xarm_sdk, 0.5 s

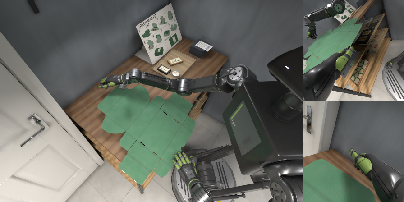R 688 -395 955, 41 10 -91, 84 -43 33, 0, tips 65 96 80, 22 67 97, 5 70 104, -13 65 98, -30 58 85. L 258 65 807, 2 -15 -99, -22 96 -15, 30, tips 56 -104 74, 27 -144 96, 4 -154 101, -17 -144 98, -40 -123 85. Base. Camera 457 267 1770, -3 -58 -82, -100 4 0
right.set_servo_cartesian([688.4, -394.5, 954.6, 160.0, -14.8, 68.4])
right.set_gripper_position(0)
right.move_thumb(64.5, 95.8, 79.8)
right.move_index(22.0, 67.4, 97.5)
right.move_middle(4.7, 69.6, 103.6)
right.move_ring(-12.8, 64.6, 98.5)
right.move_little(-30.3, 57.8, 84.5)
left.set_servo_cartesian([258.1, 65.0, 807.0, -171.2, -1.0, -167.0])
left.set_gripper_position(266)
left.move_thumb(55.7, -103.7, 74.1)
left.move_index(26.9, -143.8, 96.5)
left.move_middle(4.2, -153.7, 101.4)
left.move_ring(-17.1, -144.5, 97.6)
left.move_little(-39.8, -122.5, 85.0)
base.move(0.0, 0.0, 0.0)

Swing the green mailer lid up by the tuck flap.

right.set_servo_cartesian([688.5, -394.4, 954.6, 160.1, -14.8, 68.4])
right.set_gripper_position(2)
right.move_thumb(64.4, 95.6, 79.9)
right.move_index(22.0, 67.4, 97.4)
right.move_middle(4.7, 69.6, 103.5)
right.move_little(-30.6, 58.6, 84.4)
left.set_servo_cartesian([258.9, 64.7, 805.2, -171.4, -1.0, -167.0])
left.set_gripper_position(257)
left.move_thumb(55.7, -103.7, 74.0)
left.move_index(26.8, -143.9, 96.4)
left.move_middle(5.1, -151.7, 103.6)
left.move_ring(-18.2, -146.5, 95.8)
base.move(-0.2, -0.1, 0.0)
